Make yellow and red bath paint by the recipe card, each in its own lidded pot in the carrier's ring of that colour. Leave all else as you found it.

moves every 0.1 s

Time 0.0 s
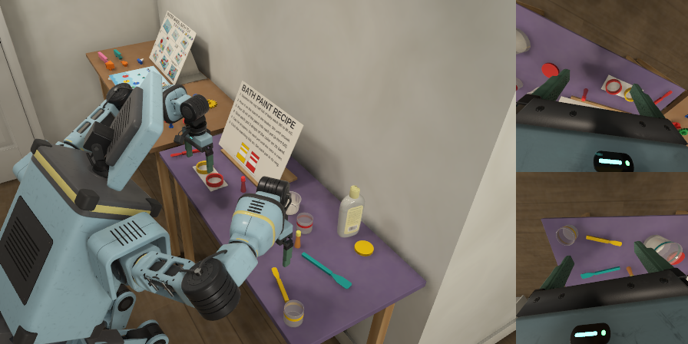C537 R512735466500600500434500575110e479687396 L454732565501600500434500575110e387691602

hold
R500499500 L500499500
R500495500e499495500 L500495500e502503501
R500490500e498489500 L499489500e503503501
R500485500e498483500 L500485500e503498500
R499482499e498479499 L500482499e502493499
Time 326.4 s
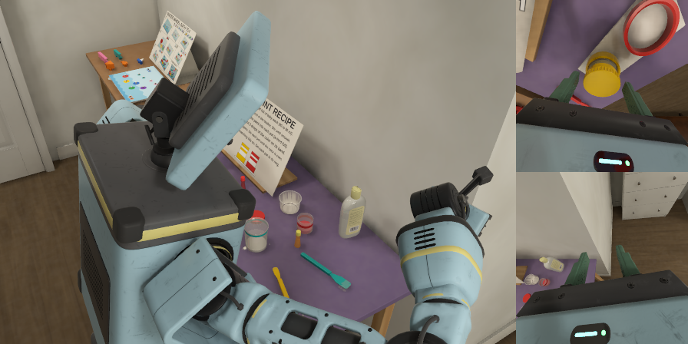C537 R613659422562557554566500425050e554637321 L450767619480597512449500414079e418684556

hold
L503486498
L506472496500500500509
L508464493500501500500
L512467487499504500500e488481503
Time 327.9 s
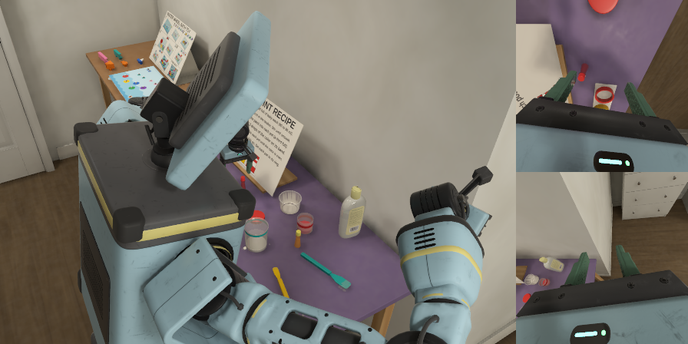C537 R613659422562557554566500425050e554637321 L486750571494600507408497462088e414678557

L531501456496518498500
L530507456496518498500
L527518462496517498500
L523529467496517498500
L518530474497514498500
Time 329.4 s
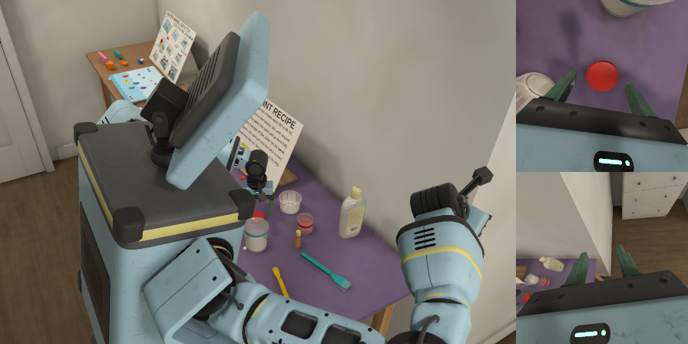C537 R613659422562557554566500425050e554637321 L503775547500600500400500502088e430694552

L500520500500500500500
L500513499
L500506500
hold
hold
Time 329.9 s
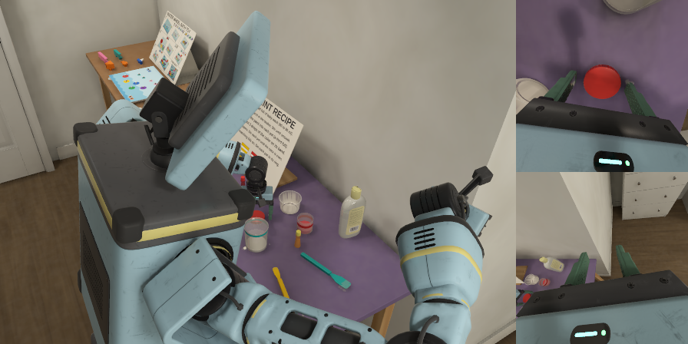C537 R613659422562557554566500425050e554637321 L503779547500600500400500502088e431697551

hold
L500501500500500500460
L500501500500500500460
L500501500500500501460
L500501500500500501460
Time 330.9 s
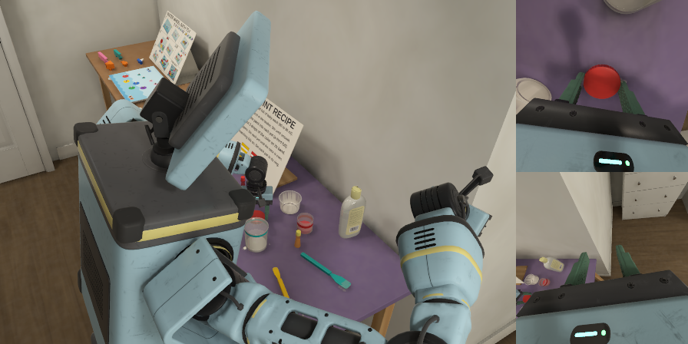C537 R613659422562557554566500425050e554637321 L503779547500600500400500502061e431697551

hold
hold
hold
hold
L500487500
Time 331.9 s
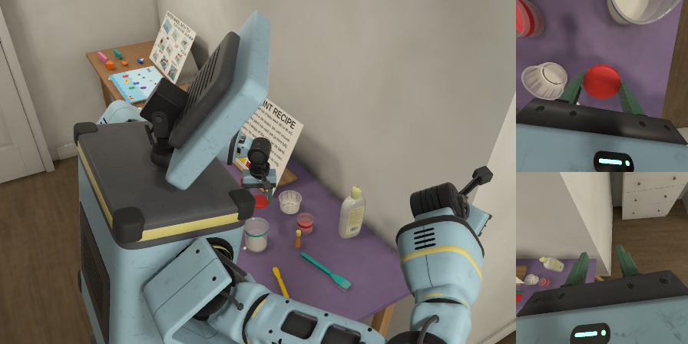C537 R613659422562557554566500425050e554637321 L507758547500600500400500493061e430691554

L530468492500486500500
L541480490500485500500
L548491489500486500500
L550498489500486500500
L547508488500486500500
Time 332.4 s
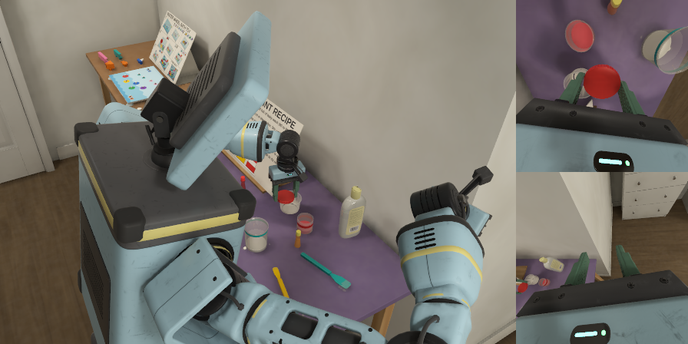C537 R613659422562557554566500425050e554637321 L530751541500600499406499466061e451692549

L543516489501486499500
L532522492501488499500
L520522496500492499500
L508515499500496500500
L502506500
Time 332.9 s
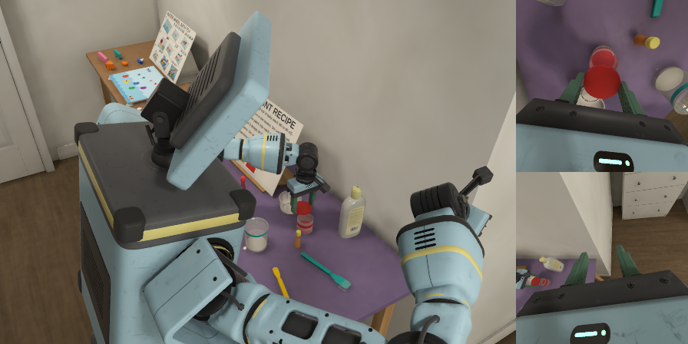C537 R614659422562557554566500425050e554637321 L543760538499600499412499452061e466697540

hold
hold
hold
hold
hold
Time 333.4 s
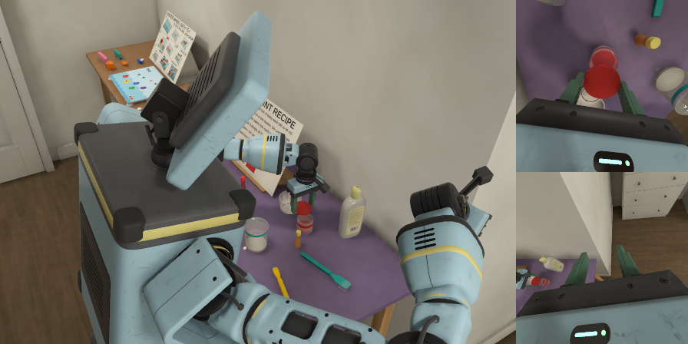C537 R613659422562557554566500425050e554637321 L543760538500600500412500452061e466697540

L501501498495500497500
L503502496490499494500e491501504
L503503496488499493500
L503504496488500493500
L502507496490500495500
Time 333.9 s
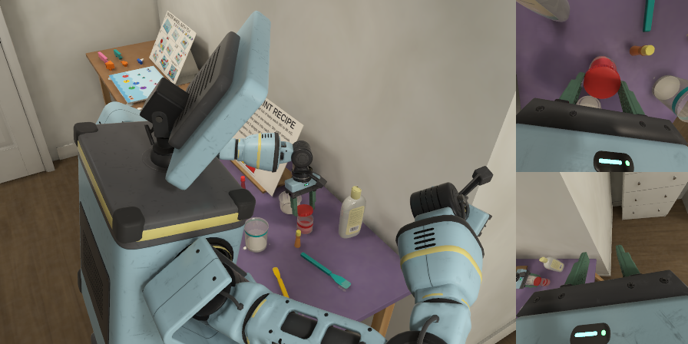C537 R613659422562557554566500425050e554637321 L544762536510598482413500451061e462698541

L502509497493500496500
L501509498
L501508499
L501505498
L502502497
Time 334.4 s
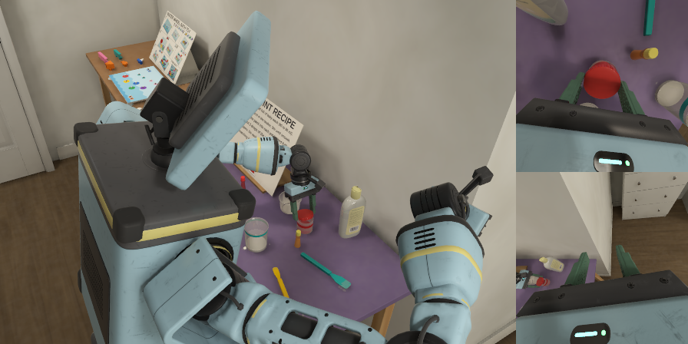C537 R613659422562557554566500425050e554637321 L544766535513597477413500451061e462700539

L503500495
L503500494501500500500
L502501495506500504500
L501503498512500507500
L501505499515500508500
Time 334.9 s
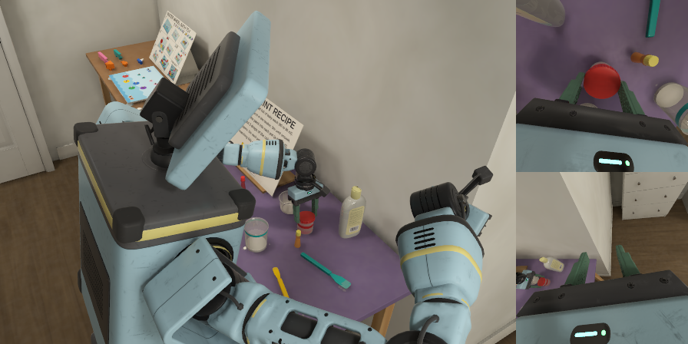C537 R613659422562557554566500425050e554637321 L546767533506599489413500451061e465700538

L500505500514500508500
L500506501509500505500
L500508501
L499510500
L499513500
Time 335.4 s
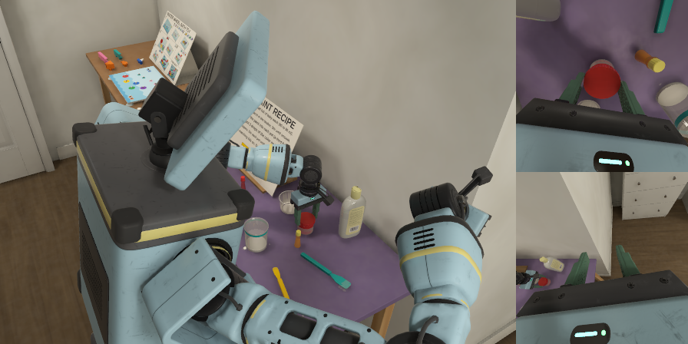C537 R613659422562557554566500425050e554637321 L546768533500600500413500451061e470700534

L499513501
hold
hold
hold
L499503501
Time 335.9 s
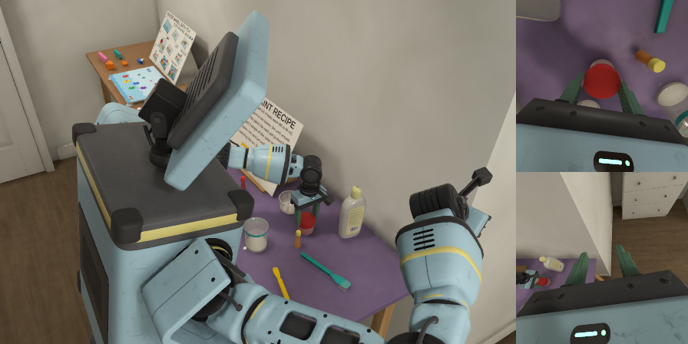C537 R613659422562557554566500425050e554637321 L546768533500600500413500451061e470700534

L499492501
L500479501e498490509
L501469500e499485510
L499472499
L499479499
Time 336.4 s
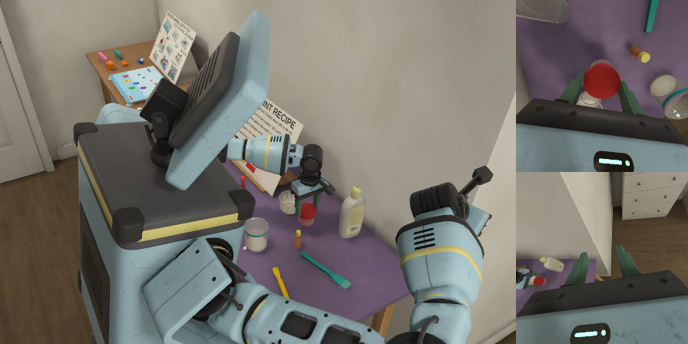C537 R613659422562557554566500425050e554637321 L546757533500600500413500451061e469695538

L500489500
hold
L500500500
hold
hold
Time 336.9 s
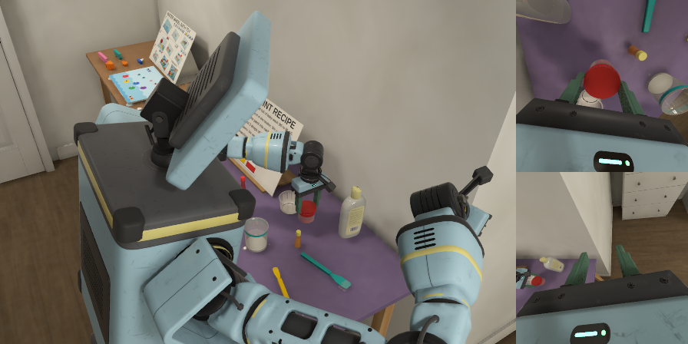C537 R613659422562557554566500425050e554637321 L546755533500600500413500451061e469694539

L500500500
hold
hold
L492491506500497500500
L483480513500493500500
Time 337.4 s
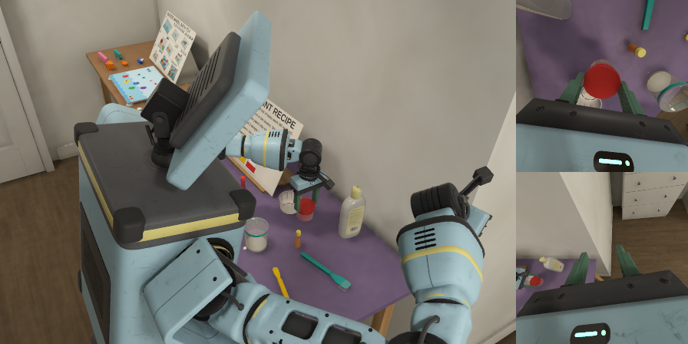C537 R614659422562557554566500425050e554637321 L544752535500600500414500448061e467694540

L475473520500489500500
L470472524500487500500
L466476528500487501500
L463484530500486501500
L461492531500486500500e461490517
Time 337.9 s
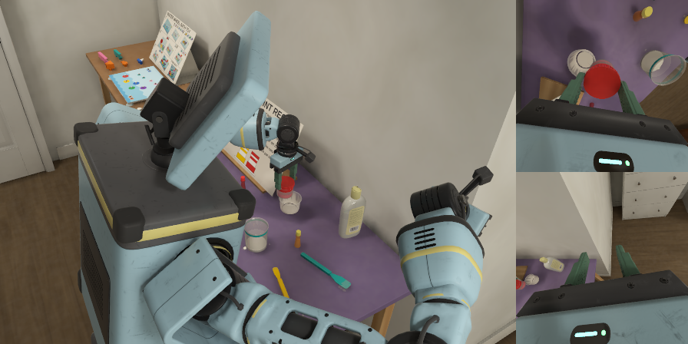C537 R613659422562557554566500425050e554637321 L528740548500600500428500431061e450690551

L459497532499487500500
L459500532499487500500
L460501532500487501500
L460500532500487501500
L460500533500487500500
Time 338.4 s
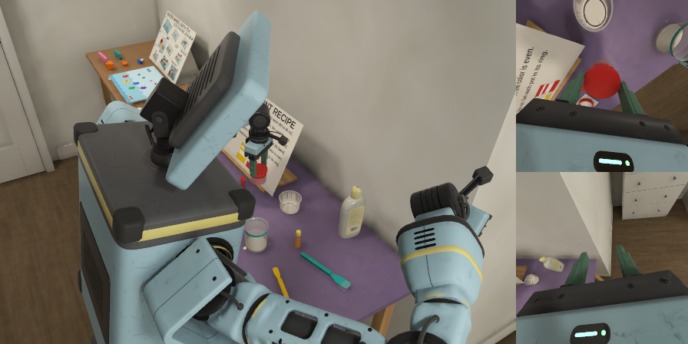C537 R613659422562557554566500425050e554637321 L503739567500600500450500413061e428684556

L460500533500487500500
L459500533500487501500
L460500532500487500500
L460501532501487500500
L461506532501487500500e475482500
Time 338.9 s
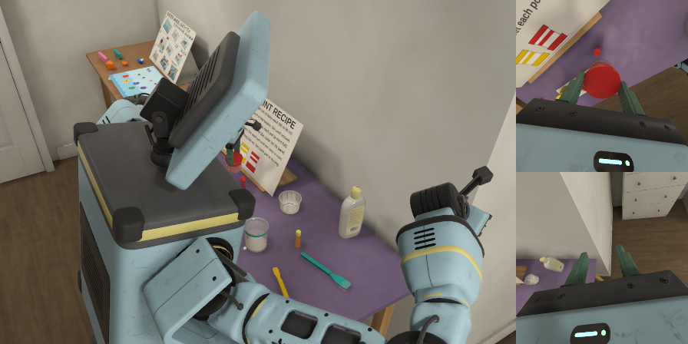C537 R613659422562557554566500425050e554637321 L481740585500600500473500404061e410676557

L461512531500486500500
L465520528500486500500
L469526525500487500500
L474526520500490500500
L481520515500493500500
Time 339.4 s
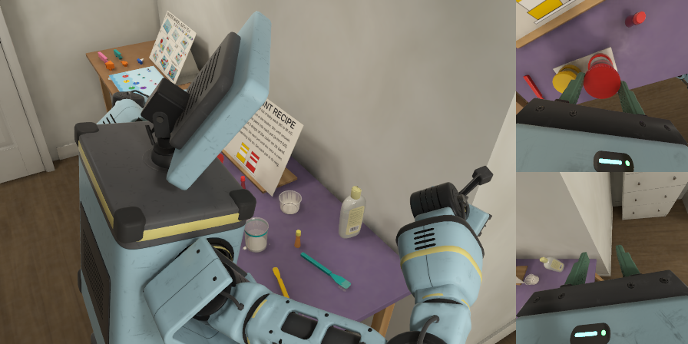C537 R613659422562557554566500425050e554637321 L463752599500600500496500400061e403673556

L490510508501496500500
L498503502
hold
hold
hold
